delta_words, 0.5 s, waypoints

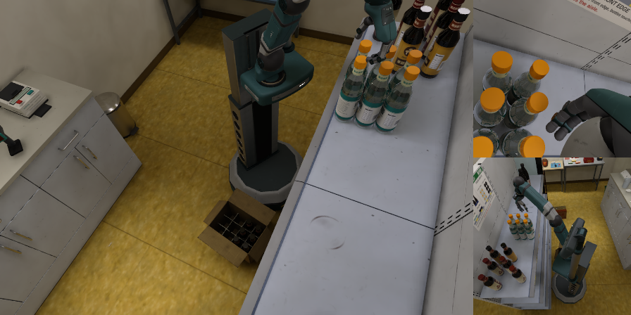R 296 555 679, -20 91 37, 45 42 -79, 54, tips 15 12 124, 21 81 125, 4 82 125. Base. Camera 2104, -8 85 53, 100 10 0

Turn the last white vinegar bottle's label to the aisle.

R down 57 near 1 tipaway 11 cw 4 tipleft 6t500499500i500501500 B500500500
